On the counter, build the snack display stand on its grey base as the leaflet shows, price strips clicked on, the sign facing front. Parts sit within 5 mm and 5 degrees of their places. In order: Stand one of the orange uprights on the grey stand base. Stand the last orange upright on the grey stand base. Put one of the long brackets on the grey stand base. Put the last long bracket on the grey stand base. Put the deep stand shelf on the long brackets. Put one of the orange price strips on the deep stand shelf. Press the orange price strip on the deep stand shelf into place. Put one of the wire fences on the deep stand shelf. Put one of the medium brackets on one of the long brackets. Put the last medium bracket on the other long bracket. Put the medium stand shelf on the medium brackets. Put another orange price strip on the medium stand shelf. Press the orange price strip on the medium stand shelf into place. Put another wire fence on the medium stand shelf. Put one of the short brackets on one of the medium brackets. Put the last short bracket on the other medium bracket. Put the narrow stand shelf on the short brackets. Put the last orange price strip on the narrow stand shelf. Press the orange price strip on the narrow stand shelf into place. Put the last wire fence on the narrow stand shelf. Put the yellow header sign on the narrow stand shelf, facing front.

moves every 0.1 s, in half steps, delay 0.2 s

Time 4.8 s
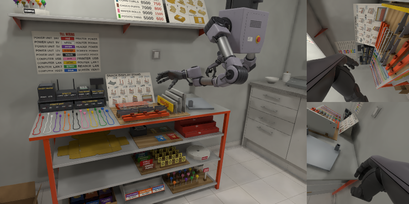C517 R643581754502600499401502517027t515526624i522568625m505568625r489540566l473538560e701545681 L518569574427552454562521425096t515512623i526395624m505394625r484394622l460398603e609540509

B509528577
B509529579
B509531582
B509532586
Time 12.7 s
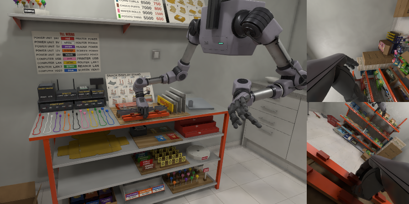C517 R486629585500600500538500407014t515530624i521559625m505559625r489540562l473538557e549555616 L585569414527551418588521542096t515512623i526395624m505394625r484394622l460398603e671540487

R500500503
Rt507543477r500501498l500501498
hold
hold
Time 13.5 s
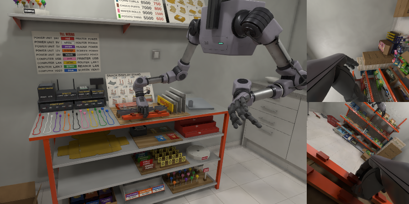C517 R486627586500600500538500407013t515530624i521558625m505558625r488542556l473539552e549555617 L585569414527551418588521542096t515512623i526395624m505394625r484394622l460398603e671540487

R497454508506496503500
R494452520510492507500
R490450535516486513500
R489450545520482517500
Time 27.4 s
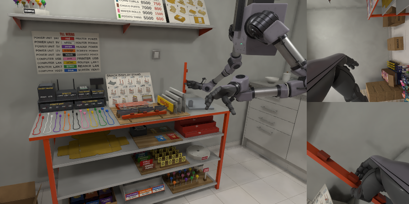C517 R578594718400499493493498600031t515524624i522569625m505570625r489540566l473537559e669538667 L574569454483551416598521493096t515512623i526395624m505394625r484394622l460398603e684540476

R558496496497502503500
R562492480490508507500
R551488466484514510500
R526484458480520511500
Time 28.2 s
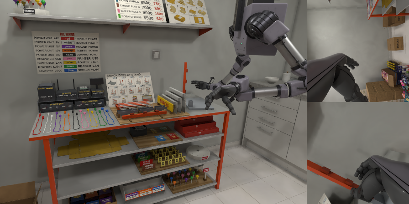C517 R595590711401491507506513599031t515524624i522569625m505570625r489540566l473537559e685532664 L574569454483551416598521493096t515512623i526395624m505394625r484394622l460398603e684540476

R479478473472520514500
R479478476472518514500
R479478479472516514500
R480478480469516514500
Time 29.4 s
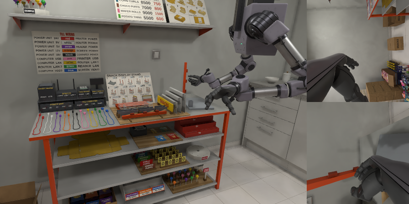C517 R583577699415485551525574562026t515526624i522568625m505568625r489540566l473537559e689540651 L574569454483551416598521493096t515512623i526395624m505394625r484394622l460398603e684540476

R473492482467510513500i500501500m500502500r500500501l500500501
R470494479465508513500t499495501
R469494477465506513500t500498500
R469496477466506511500
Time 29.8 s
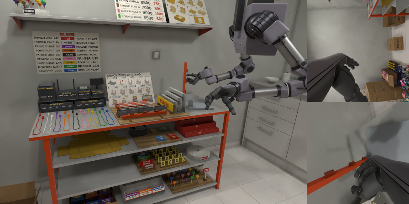C517 R578575696421491560521589541024t515528625i522567626m505567625r489540566l473537559e686544647 L574569455483551416598521493096t515512623i526395624m505394625r484394622l460398603e684540477

R465496476465506510500
R463498472465506510500
R462498470463504508500
R460498466462502507500
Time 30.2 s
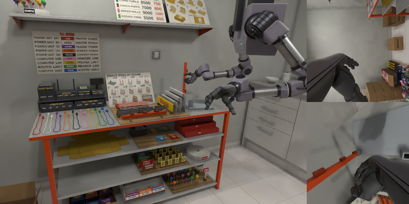C517 R572575691424501565515598516027t515526625i522568625m505568625r489540566l473537560e681548645 L574569454483551416598521493096t515512623i526395624m505394625r484394622l460398603e684540477

R459496465463500506500
R458498463465500504500
R459498462467500504500
R463496466470498501500
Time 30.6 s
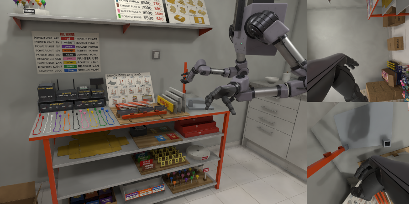C517 R564575684425514564510599489027t515526625i522568625m505568625r489540566l473537560e673552644 L574569455483551416598521493096t515512623i526395624m505394625r484394622l460398603e684540477

R472496472477498500500
R477494477482498499500
R484498482486498500500
R492498492
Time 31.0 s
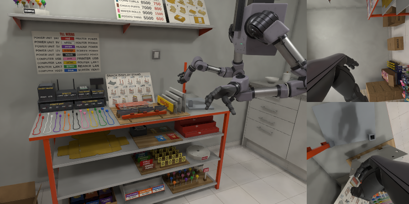C517 R557574676424526560509595469027t515526625i522568625m505568625r489540566l473537560e665555643 L574569455483551416598521493096t515512623i526395624m505394625r484394622l460398603e684540476

hold
hold
hold
hold
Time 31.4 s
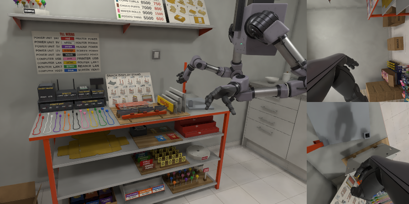C517 R554574674424530557509593463027t515526625i522568625m505568625r489540566l473537560e663555643 L574569454483551416598521493096t515512623i526395624m505394625r484394622l460398603e684540476

hold
R501502501
hold
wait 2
B501501500
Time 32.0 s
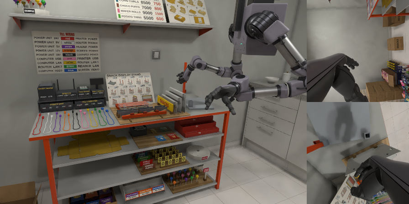C517 R555574674424530557509593463027t515526625i522568625m505568625r489540566l473537560e663555644 L574569454483551416598521493096t515512623i526395624m505394625r484394622l460398603e684540476

B507504500
B518510500
R496500499 B531518500
B542525500
B548528500
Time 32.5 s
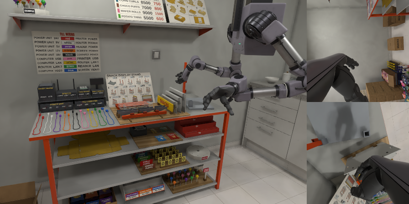C517 R550575672424530557509593464027t515526625i522568625m505568625r489540566l473537560e660555642 L569569453483552416598521493096t515512623i526395624m505394625r484394622l460398603e681540475

B552530500
B553531500
B551530500
B544526500
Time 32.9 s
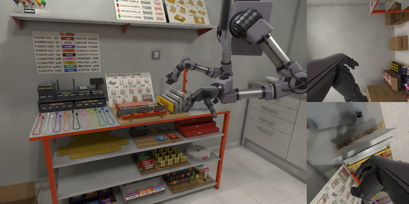C517 R528575663424530557509593464027t515526625i522568625m505568625r489540566l473537560e639555634 L547569444483551416598521493096t515512623i526395624m505394625r484394622l460398603e660540467

B534520499
B522512499
B509505500
hold
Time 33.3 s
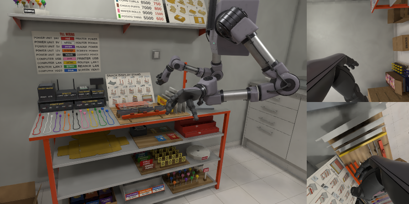C517 R509574655424530558509593463027t515526625i522568625m505568625r489540566l473537560e619555625 L528568435483551416597521493096t515512623i526395624m505394625r484394622l460398603e640540458

hold
hold
hold
hold
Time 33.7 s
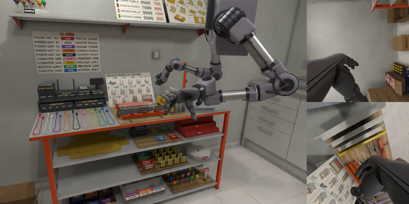C517 R509575655424530557509593464027t515526625i522568625m505568625r489540566l473537560e617555624 L528569435483551416598521493096t515512623i526395624m505394625r484394622l460398603e637540457

hold
R496506490493500499500
R490512479486498494500
R484522467477498491500
R479528459472498491500
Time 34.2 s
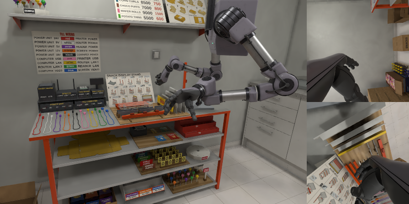C517 R508575654424531557509592462027t515526625i522568625m505568625r489540566l473537560e616555624 L527569435483551416598521493096t515512623i526395624m505394625r484394622l460398603e637540457

R476536450467498490500
R472542443463496489500
R470546439462494487500
R470548439463494489500
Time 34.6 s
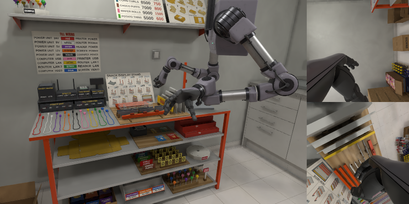C517 R504581646426546549516583446027t515526625i522568625m505568625r489540566l473537560e609558621 L527569435483551416598521493096t515512623i526395624m505394625r484394622l460398603e637540457

R469550438463496489500
R468550439462496487500
R466550438462496487500
R466548438463496489500
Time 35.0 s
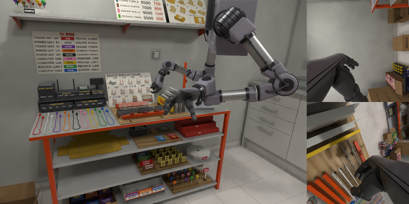C517 R499592632429563532524564427027t515526625i522568625m505568625r489540566l473537560e600561615 L527569435483551416598521493096t515512623i526395624m505394625r484394622l460398603e637540457

R468548433463496489500
R466548432462496487500
R466544435463496486500
R468542436465496487500
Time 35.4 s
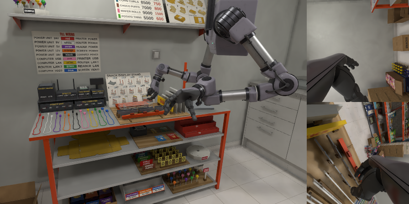C517 R492603617435575511531539414027t515526625i522568625m505568625r489540566l473537560e589561611 L527569435483551416598521493096t515512623i526395624m505394625r484394622l460398603e637540457

R472536441467496490500
R477532446470496490500
R482522459477498491500
R487516470484498493500
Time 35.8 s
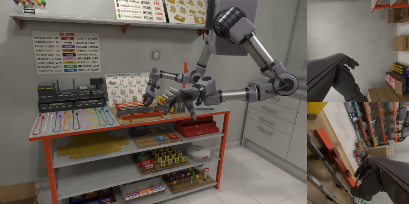C517 R486612603443581489536513408027t515526625i522568625m505568625r489540566l473537560e578560607 L527569435483551416597521493096t515512623i526395624m505394625r484394622l460398603e637540457

R494510483
hold
hold
hold
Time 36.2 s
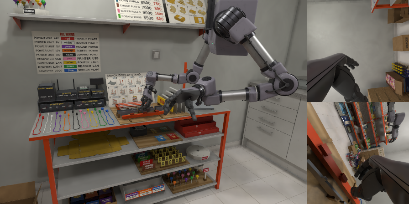C517 R483616596447582478538500408027t515526625i522568625m505568625r489540566l473537560e571559606 L527569435483551416597521493096t515512623i526395624m505394625r484394622l460398603e637540457

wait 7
R501508499503504503500
R501518499507506504500
R503526497510508504500
R501528496510508504500
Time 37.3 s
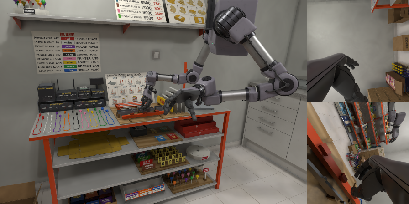C517 R483617596446582480537501407027t515526625i522568625m505568625r489540566l473537560e572559605 L527569435483551416597521493096t515512623i526395624m505394625r484394622l460398603e637540457

R501532499506506503500
R501534499
R499534501
R500530500
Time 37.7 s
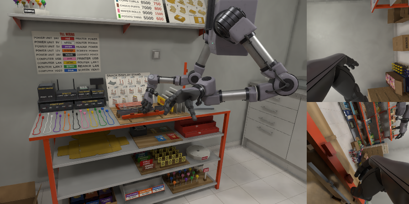C517 R483623596443581487532508406027t515526625i522568625m505568625r489540566l473537560e574560602 L527569435483551416598521493096t515512623i526395624m505394625r484394622l460398603e637540457

R500518500
hold
R500500500
Rt500503500i500499500m500499500
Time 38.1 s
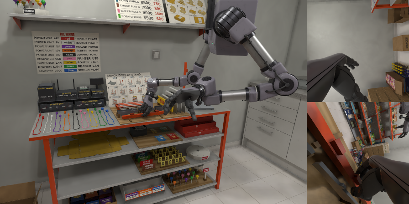C517 R483629596443581487532508406027t515526625i522568625m505568625r489540566l473537560e572559602 L527569435483551416598521493096t515512623i526395624m505394625r484394622l460398603e637540457

Rt500506500i500496500m500495500
Rt500506500
Rt500500499i500496500m500495500
Ri500496500m500495500
Rt500498500i500496500m500501500
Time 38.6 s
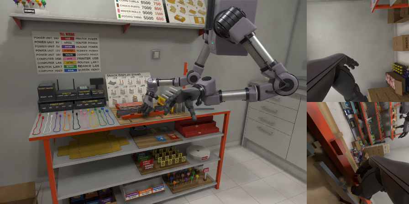C517 R483629596443581487532508406020t515530625i522565625m505564625r489540566l473537560e572559602 L527569435483551416598521493096t515512623i526395624m505394625r484394622l460398603e637540457

Ri500496500
Ri500499500m500499500
Rt502517495i499492497m500490497r500500499l500500499
Rt504534486i499484493m500482492r500500497l500500497
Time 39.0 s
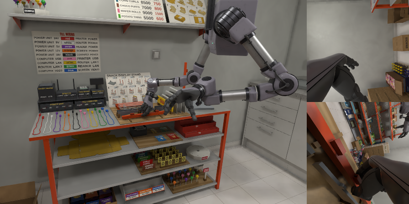C517 R483629596443581487532508406020t515528624i522561625m505564625r489540566l473537560e572559602 L527569435483551416598521493096t515512623i526395624m505394625r484394622l460398603e637540457

Rt506543477i498478490m500479489
R499500501r500500497l500500497
Rt506542478i498477490m500478489r500500497l500500498
R499500501l500500498
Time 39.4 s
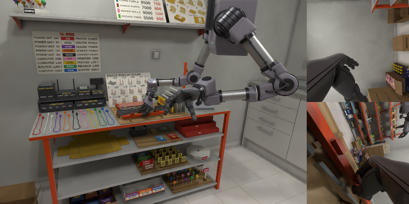C517 R483629596443581487532508406014t515531624i522560625m505560625r489540564l473537557e572559602 L527569435483551416598521493096t515512623i526395624m505394625r484394622l460398603e637540457

R500500503m500478488r500500497l500500498
hold
Rr500501497l500501498
hold
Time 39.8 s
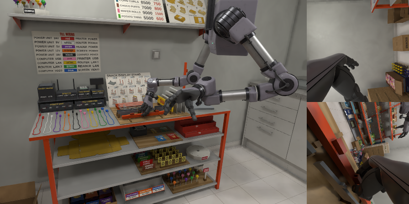C517 R483629596443581487532508406014t514531624i522560625m505560625r489540560l473537554e572559602 L527569435483551416598521493096t515512623i526395624m505394625r484394622l460398603e637540457

hold
R500484500r500501498l500501499
R500468500
R500458500
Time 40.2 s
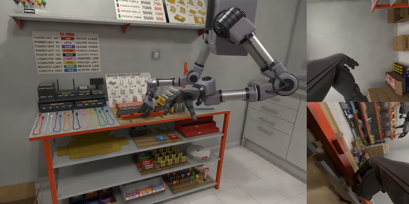C517 R483629596443581487532508406014t514531624i522560625m505560625r488541557l473538553e572559602 L527569435483551416598521493096t515512623i526395624m505394625r484394622l460398603e637540457

R499456499500502500500r500501499l500501499
R494456497497508497500
R492460497494514497500
R489460497492522494500
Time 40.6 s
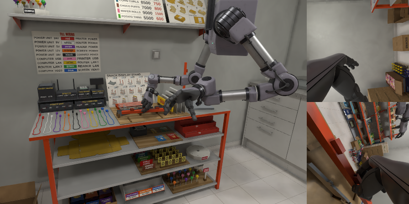C517 R483620596443581488531508405014t514531624i522560625m505560625r488542556l472540551e575560602 L527569435483551416598521493096t515512623i526395624m505394625r484394622l460398603e637540457

R487458499487530493500
R486456500486534491500
R489452503484534493500
R490450504483534491500
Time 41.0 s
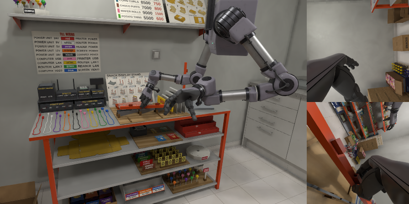C517 R481612596445583492514500401014t514531624i522560625m505560625r488543555l472540551e577561602 L527569435483551416598521493096t515512623i526395624m505394625r484394622l460398603e637540457

R493448507483534491500
R494446511483534491500
R497446514483534491500
R499442516482534493500
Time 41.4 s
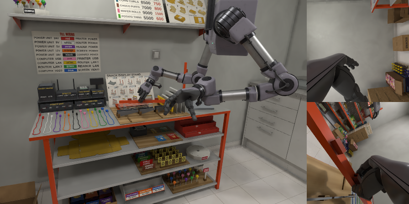C517 R479601597449586496489488401014t514531624i522560625m505560625r488543555l472540551e580561603 L527569435483551416598521493096t515512623i526395624m505394625r484394622l460398603e637540457

R500436517482534493500
R506434520482532493500
R510430521480532494500
R513434518482528496500
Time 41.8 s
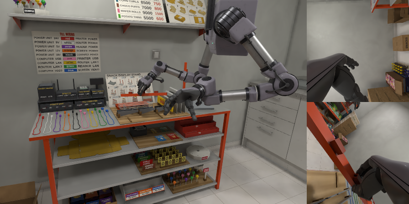C517 R479589600453588496464477409014t514531624i522560625m505560625r488543555l472540551e585562607 L527569435483551416598521493096t515512623i526395624m505394625r484394622l460398603e637540457

R513440516486524497500
R511448514489518497500
R511460511492514497500
R507478507496508499500
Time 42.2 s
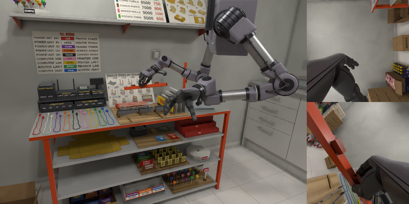C517 R482576604455589495447469421014t514531624i522560625m505560625r488543555l472540551e590561613 L527569435483551416598521493096t515512623i526395624m505394625r484394622l460398603e637540457

hold
hold
hold
B499500499
B496500492
